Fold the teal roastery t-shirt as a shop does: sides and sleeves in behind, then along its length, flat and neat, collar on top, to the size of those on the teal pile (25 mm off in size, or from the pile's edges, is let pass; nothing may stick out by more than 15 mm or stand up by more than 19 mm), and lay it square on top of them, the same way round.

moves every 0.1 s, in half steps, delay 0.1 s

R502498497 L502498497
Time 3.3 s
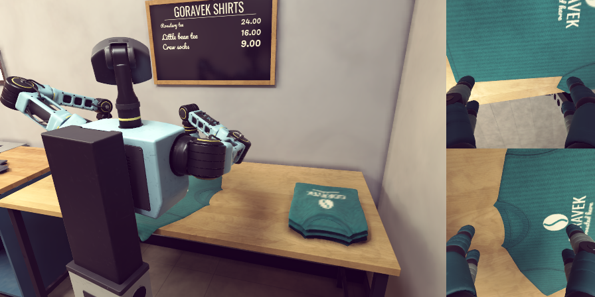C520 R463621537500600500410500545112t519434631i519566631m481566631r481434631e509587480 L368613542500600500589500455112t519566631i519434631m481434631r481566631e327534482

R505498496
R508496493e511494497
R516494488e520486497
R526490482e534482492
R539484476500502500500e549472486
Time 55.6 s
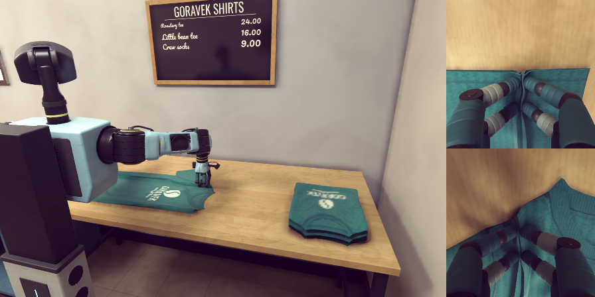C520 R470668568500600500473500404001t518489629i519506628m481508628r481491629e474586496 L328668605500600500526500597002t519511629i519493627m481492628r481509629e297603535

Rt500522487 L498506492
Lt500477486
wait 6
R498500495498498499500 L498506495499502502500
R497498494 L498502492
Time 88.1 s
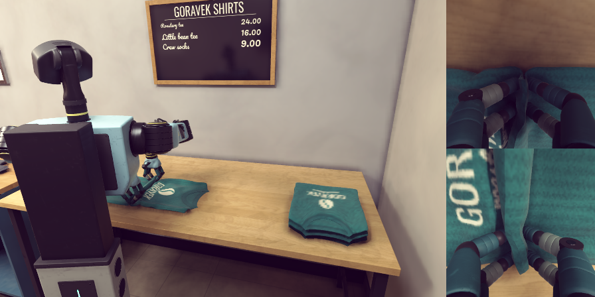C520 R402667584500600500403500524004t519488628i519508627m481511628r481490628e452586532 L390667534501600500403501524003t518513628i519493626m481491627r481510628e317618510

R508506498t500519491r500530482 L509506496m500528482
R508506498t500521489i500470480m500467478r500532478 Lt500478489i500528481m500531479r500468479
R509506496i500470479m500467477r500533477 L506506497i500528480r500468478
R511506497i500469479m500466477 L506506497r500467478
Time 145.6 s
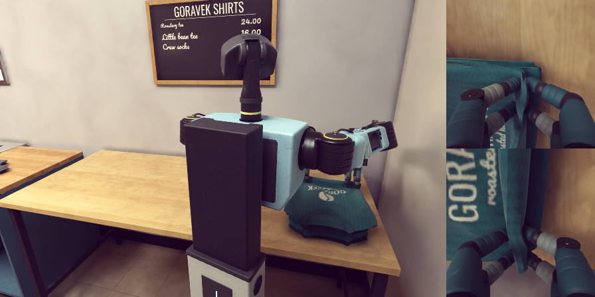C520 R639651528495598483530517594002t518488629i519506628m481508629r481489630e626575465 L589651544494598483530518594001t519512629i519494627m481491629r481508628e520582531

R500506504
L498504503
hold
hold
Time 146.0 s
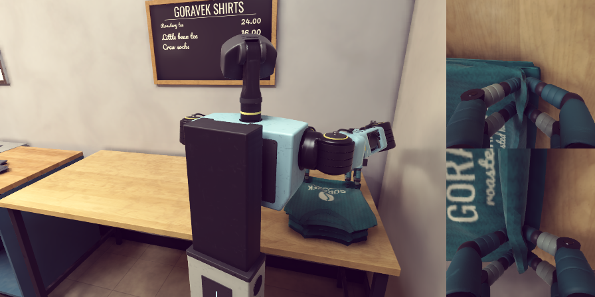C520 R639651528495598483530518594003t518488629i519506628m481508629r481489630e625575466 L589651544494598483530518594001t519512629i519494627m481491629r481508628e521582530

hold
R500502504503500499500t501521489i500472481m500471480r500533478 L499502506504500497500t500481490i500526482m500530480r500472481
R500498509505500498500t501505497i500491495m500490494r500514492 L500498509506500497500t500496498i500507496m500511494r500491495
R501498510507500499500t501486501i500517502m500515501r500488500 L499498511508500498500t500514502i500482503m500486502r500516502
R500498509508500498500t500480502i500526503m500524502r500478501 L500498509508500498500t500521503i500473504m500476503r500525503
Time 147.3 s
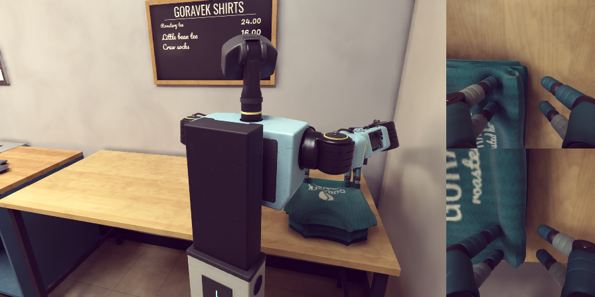C520 R641650533498600492530508595037t519472630i519525630m481526630r481473630e626574464 L591651548498600492530508595051t519533631i519466631m481464631r481533631e519581532

R499496506508500498500t500508500i500491499m500491499r500510499 L498496508506500497500
R501496507i500499502m500499502r500501502 L500496509506500497500m500502500
R500492509506500497500t500501502i500502503m500503503r500498503 L500494509505500498500
R500488509505500498500r500498502 L500488509505500498500m500502500
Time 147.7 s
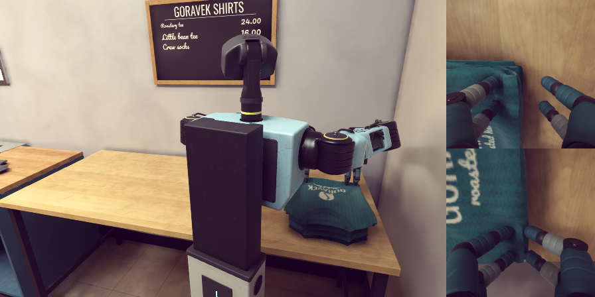C520 R641650534499600496530504595014t519482629i519513628m481513628r481486628e627574463 L591650550499600496530504595051t519533631i519466631m481466631r481533631e518580533

R499482506505500498500i500502502 L499482506505500498500
R500476504505500498500i500502501m500502501r500499500e503484499 L498476503506500497500t500506500i500494500m500495500r500506500
R497468501505500498500t500494501i500508502m500507502r500493502 L497468501506500497500t500510500i500490500m500490500r500510500
R497460498506500497500t500483502i500519502m500519503r500482502 L495460497505500498500
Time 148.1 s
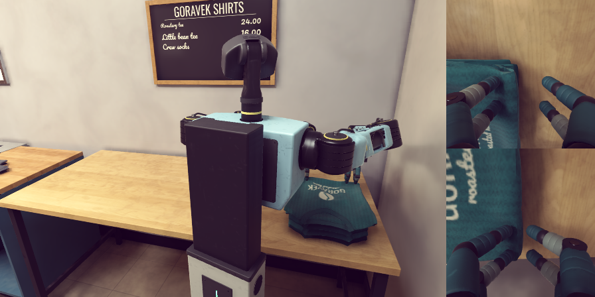C520 R642647536500600500530500595017t519482630i519515630m481516630r481484630e628573463 L592647551500600500530500595056t519536631i519464631m481465631r481536631e518578534

R495452493505500498500t500477501i500526501m500525501r500475501 L495452493505500498500
R493446487505500498500t500481500i500521500m500521500r500479500 L493446487505500498500i500498500
R492442482t500490499i500513499m500513499 L491442483
R491442479 L488442480
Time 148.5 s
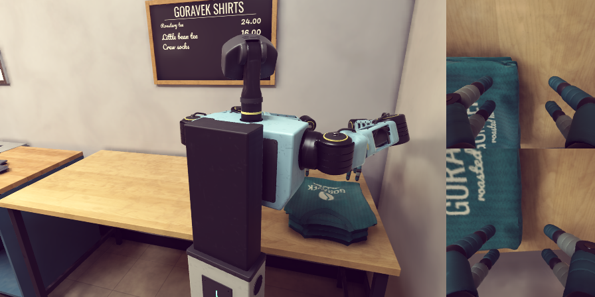C520 R641639534501600503530497595064t519459632i519539632m481539631r481461631e630568459 L591639550501600504530496595069t519543631i519457631m481457631r481543631e516574536

R491448479 L489448478
R491456479 L491458479
R492472486 L493474487
hold
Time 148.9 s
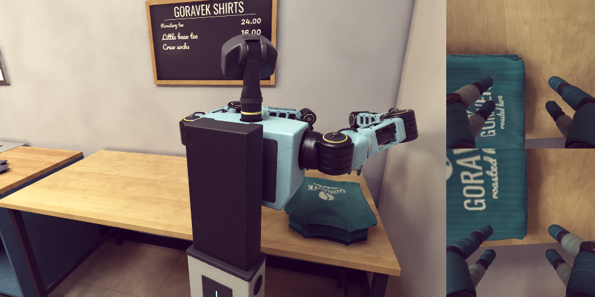C520 R640631531501600504530496595069t519457631i519543631m481543631r481457631e633563454 L590631547501600504530496595070t519543631i519457631m481457631r481543631e513569538

L497496498
hold
hold
R498496495t500494500i500506500m500506500r500494500 L494496494t500506500i500494500m500494500r500506500
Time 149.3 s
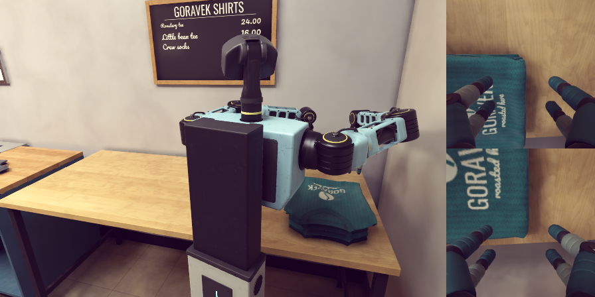C520 R640630531501600503530497595069t519457631i519543631m481543631r481457631e633562453 L590630547501600504530496595070t519543631i519457631m481457631r481543631e513568538

R497494489t500482500i500518500m500518500r500482500e500492496 L493494492t500518500i500482500m500482500r500518500
R497490480t500480501i500522500m500522500r500478500 L491488483t500520500i500478500m500478500r500522500
R498488471t500486500 L488482477t500516500
R499484461t500492499 L482474467
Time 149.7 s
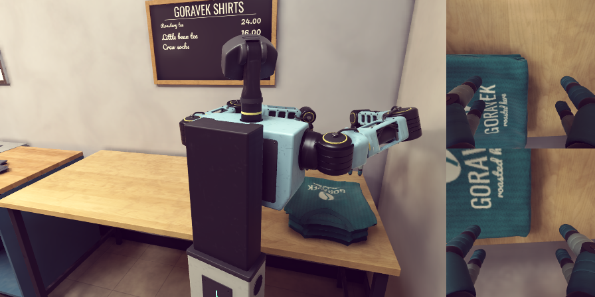C520 R640629529501600504530496595106t519439632i519560632m481560632r481439632e634561452 L589629545501600504530496595106t519561632i519440631m481439632r481561632e512567539

R499478452 L477470460497500501500
R499474444497500501500 L473464453
R497472439 L472462448
R496472436 L472460448
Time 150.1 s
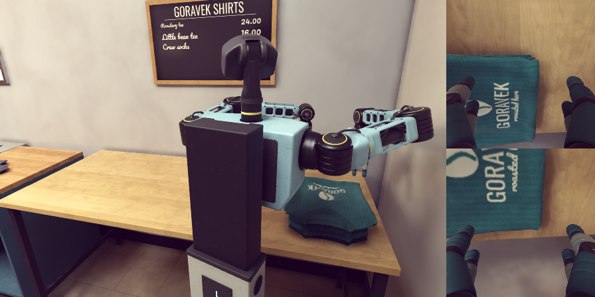C520 R640625521501600503530496595112t519434631i519566631m481566631r481434631e637559444 L586623538501600503530497595112t519566632i519434631m481434631r481566631e509565541

R497472435 L473460446
R500472434497500501500 L471458445497500501500
R500472434e508492445 L471460445
R499472436 L471460445
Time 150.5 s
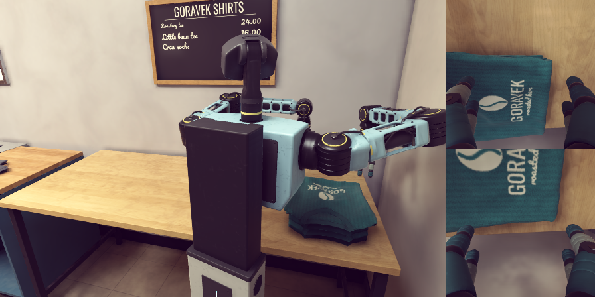C520 R640621509501600503530497595112t519434631i519566631m481566631r481434631e639558433 L581617529501600503530497595112t519566632i519434631m481434631r481566631e505560542

R497472435497500501500 L470460447496500503500
R497472435 L471460445
R497472435 L473458446
R499472436496500500500 L473460446
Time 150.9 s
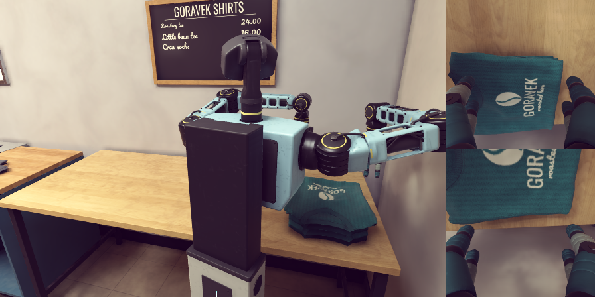C520 R640616498501600503530497595112t519434631i519566631m481566631r481434631e640558421 L577610519501600501530498595112t519566632i519434631m481434631r481566631e503557542

R500472434 L473460446
R498472437495500502500 L474462449497500501500
R498474442 L473464453
R499478452 L478470461
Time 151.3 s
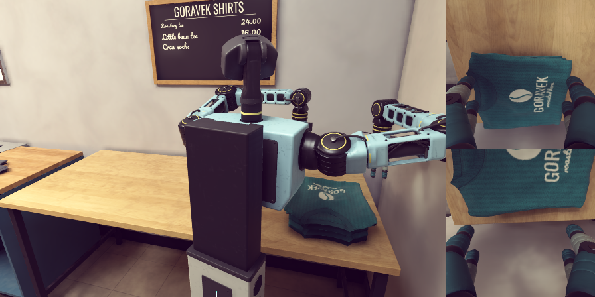C520 R641611487501600501530499595112t519434631i519566631m481566631r481434631e640560411 L573603510501600501530499595112t519566632i519434631m481434631r481566631e502553542

R498482462 L481476469
R498488474 L488482477
R498492483 L490488485499500502500
R499494490
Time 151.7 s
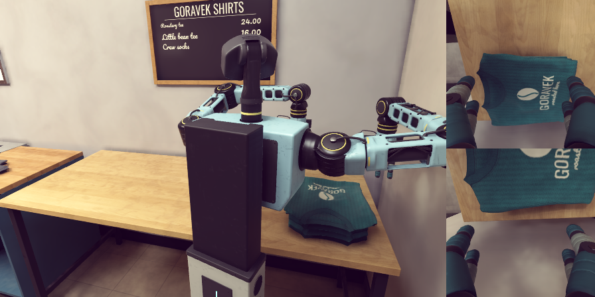C520 R641609481500600500530500595112t519434631i519566631m481566631r481434631e639562405 L570599505501600501530499595112t519566632i519434631m481434631r481566631e502551541

hold
R497498498
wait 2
R497500498t500513500i500488500m500488500r500512500 L497502498t500488499i500512500m500512500r500488500
R497504498 L497506496
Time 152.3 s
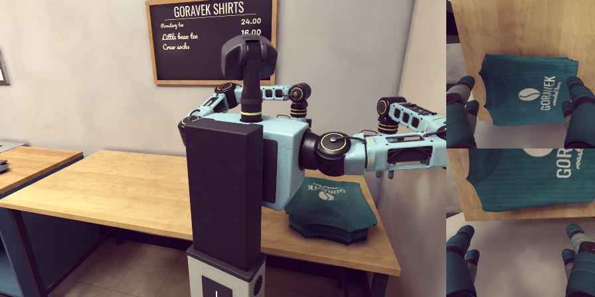C520 R641609480500600500530500595112t519434631i519566631m481565631r481434631e639563404 L570599505500600500530500595112t519566632i519435631m481434631r481566631e502550541

R493512496499500497500t500512500i500489500m500489500r500511500 L494514494t500490499i500512500m500510499r500489500
R491518495t500511500i500489500m500489500r500510500 L493524492501500503500t500489499i500511499m500510499r500490499
R489526491500500496500t500512500i500489500m500489500r500511500 L491534488t500488500i500511500m500511500r500489500
R487532490498500495500t500512500i500489500m500489500r500510500 L492544486500500504500t500488500i500512500m500512500r500489500
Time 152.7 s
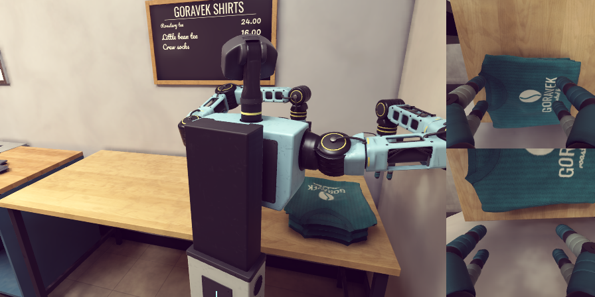C520 R640611480501600500530500595083t519452631i519551631m481550631r481449632e639563404 L569601504499600500530500595083t519549631i519450631m481449631r481551631e503551541

R486540488t500511500i500489500m500489500r500510500 L491550483502500505500t500488500i500512500m500512500r500488500
R485542490498500495500t500505500i500490500m500490500r500510500 L490556481502500505500t500495500i500505500m500511500r500489500
R485544490498500495500t500504500i500496500m500496500r500504500 L488558480502500505500t500495500i500505500m500505500r500496500
R484544487498500495500i500496500m500496500r500504500 L488558480502500505500t500499500i500501500m500500499
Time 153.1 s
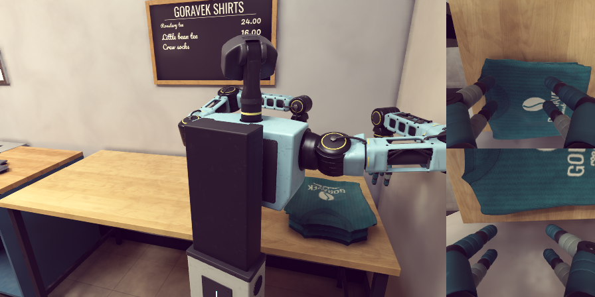C520 R639617478504600499530500595060t519463631i519539631m481539631r481459632e639565402 L568609501496600501530500595060t519538631i519461631m481461631r481539631e505554541

R484546487498500495500r500503499 L488558480502500505500t500493499i500511499m500509499r500491499
R484546487498500495500t500509499i500486498m500486498r500514498 L488558480502500505500t500499500i500503500m500502500r500497500
R483546489499500493500t500503499i500496499m500496499r500503499 L488558480502500505500t500493500i500510499m500511499r500489499
R483544489499500493500t500498500i500501500m500501500r500499500 L487558482502500505500t500502500i500498500m500498500r500502500
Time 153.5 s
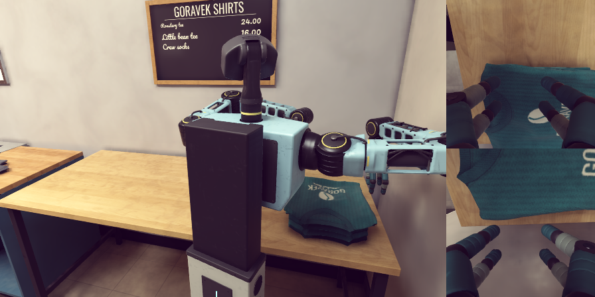C520 R636626476508600498530500595046t519469631i519531631m481531631r481468631e639567401 L566621498492600502530500595050t519533631i519467631m481467631r481533631e508558540

R483544489499500493500e498498499 L488558480502500505500t500502500
R484544487498500495500e501500503 L488558480502500505500
R484544487498498495500t500499500r500499500 L488558480502500505500
R484546487497500494500 L490558481502500505500
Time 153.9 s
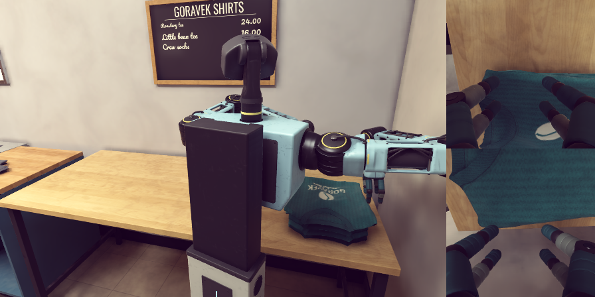C520 R634634474512599497530499595053t519465631i519534631m481534631r481465631e638568401 L565631494488599503530501595053t519534631i519466631m481466631r481534631e511562539

R485544490498500495500 L489554483502500505500
R487538490498500495500 L491552483
R489532491500500496500 L490542485501500503500
R489526491 L491534488501500503500
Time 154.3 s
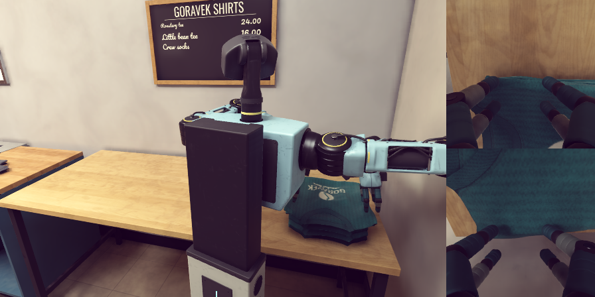C520 R632642472515599495530500595054t519465631i519535631m481534631r481465631e639569402 L563641491485599504530501595053t519535631i519465631m481465631r481535631e514567537

R491518495499500497500 L493522492
R493510496 L497516494
R497504498 L497508496
hold
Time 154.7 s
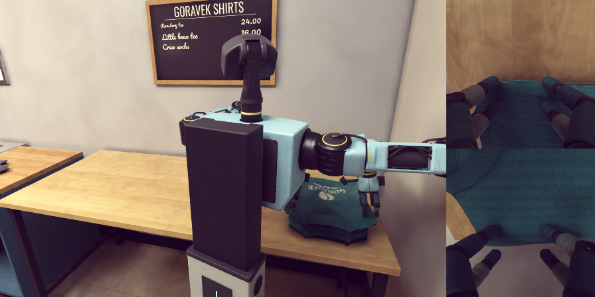C520 R631645471516599495530500595054t519465631i519535631m481534631r481465631e639570403 L563645490484599504530501595053t519535631i519465631m481465631r481535631e516569536

hold
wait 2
R498502499 L497502501
R498506499 L497506501
R497510498501500498500 L497510501
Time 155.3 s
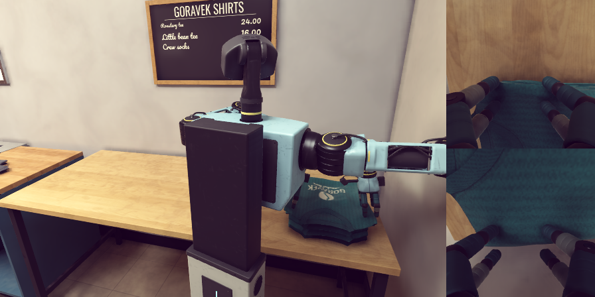C520 R631646471516599495530500595054t519465631i519535631m481534631r481465631e639570403 L563646490484599504530501595053t519535631i519465631m481465631r481535631e516569536

R497512498 L498514499
R497512498 L497514498
R498512499 L497512498
hold
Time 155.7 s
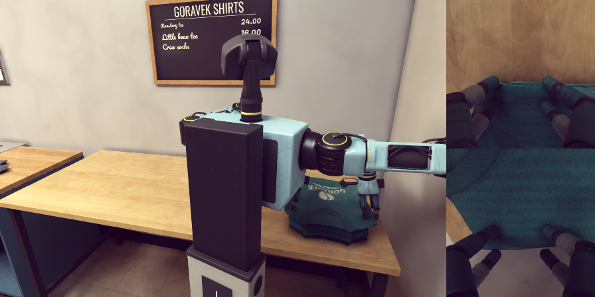C520 R631648471517598495530499595054t519465631i519535631m481534631r481465631e639570403 L563648490484599504530501595053t519535631i519465631m481465631r481535631e516570535

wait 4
L497500501
L497502501
R497500498
R497502498 L498502499
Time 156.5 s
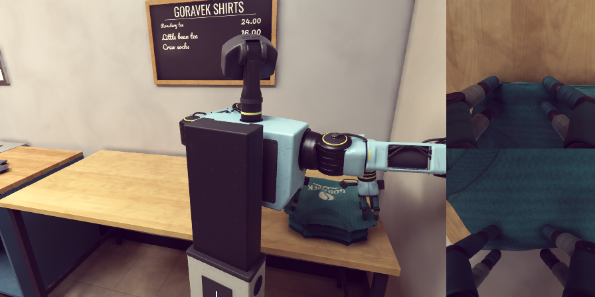C520 R631649471517598495530499595054t519465631i519535631m481534631r481465631e639570403 L562649490484599504530501595053t519535631i519465631m481465631r481535631e516571535

L498502499
R497502501 L497504498
hold
R497502501
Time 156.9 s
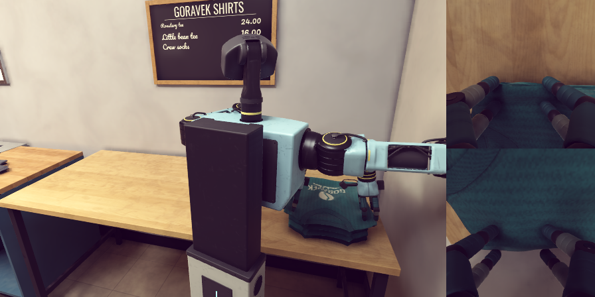C520 R631649471517598495530499595054t519465631i519535631m481534631r481465631e639570403 L563649490484599504530501595053t519535631i519465631m481465631r481535631e517571535

Ri500501500 L497502501
L497504501
R498500499
L498504499
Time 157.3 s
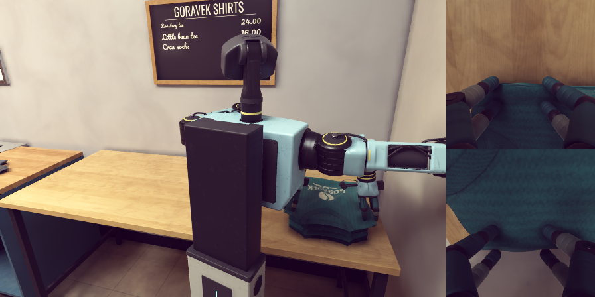C520 R631650471517598495530499595054t519465631i519535631m481534631r481465631e639570404 L562650490484599504530501595053t519535631i519465631m481465631r481535631e516571535

Lm500500501
hold
R497502498
R496502500500502500500
R493500501 L501502498m500499500
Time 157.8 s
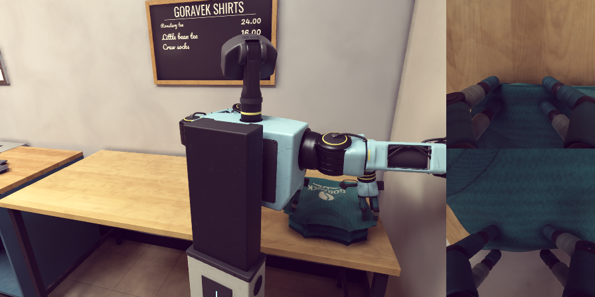C520 R631650471517598495530499595054t519465631i519535631m481534631r481465631e639570404 L562650490484599504530501595053t519535631i519465631m481465631r481535631e517572535

R490498501500504500500 L503502499499498502500
R487500502 L504502497
R487500502500504500500 L505502498500498500500
R486500504500504500500 L506500497500498500500
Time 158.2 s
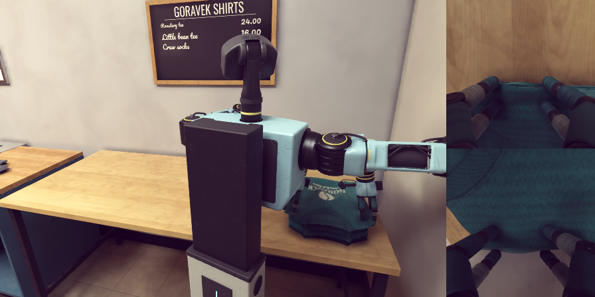C520 R630650471517598495532499595054t519465631i519535631m481534631r481465631e640570404 L563650490483598504529501596053t519535631i519465631m481465631r481535631e517572535

R486500504500504500500t500500501 L506502497
R485500503500504500500 L506502497500496500500
R486500501500506500500 L505502498r500500501
R487500502 L504500497
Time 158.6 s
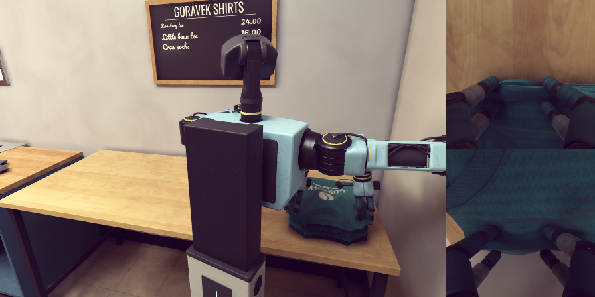C520 R628650472517598495534499594054t518465632i519535631m481534631r481465631e640570406 L564650489483598504528501596053t519535631i519465631m481464631r481535631e518572534

R490500501500504500500 L504500497500498500500r500501501
R492500502
R493502501t500501499 L503502499
Lm500501500r500501500
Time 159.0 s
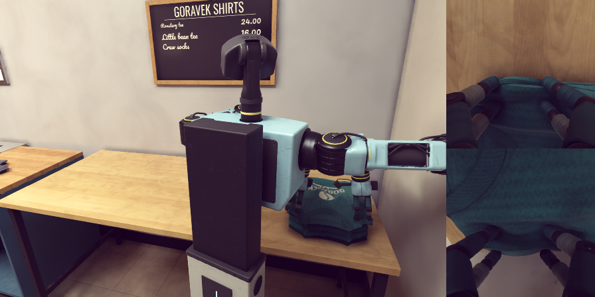C520 R626650472516598494536499593054t518465632i519535631m481534631r481465631e640570407 L565650489483598504526501596053t519535631i519465631m481464631r481535632e518572534

hold
L498502499
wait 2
Rt500499500 L498502499500500500500
R497498501 L500500500r500501500
R497494501 L500496500
R497488501t501500500 L500490500
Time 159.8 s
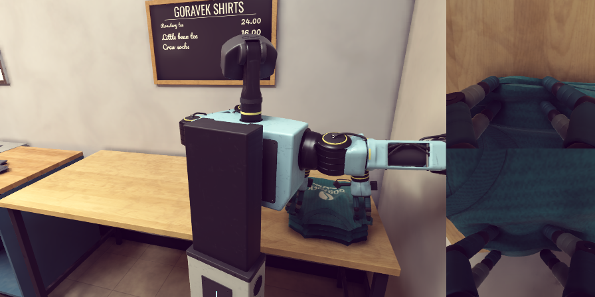C520 R626650472516598494536499593054t518465631i519535631m481534631r481465631e640570408 L565650489483598504526501597053t519535631i519465631m481465631r481535631e519572533

R498480499i500500499e499506493 L498482499
R498472499t500488500i500513499m500513500r500488500 L498472499t500512500i500488500m500487499r500514499
R497466498t500476500i500524500m500524500r500476500 L496464500t500524500i500476500m500476500r500527499
R498460499501500503500t499472500i500529500m500529500r500471500 L498458499499500497500t500528500i500471500m500471500r500529499
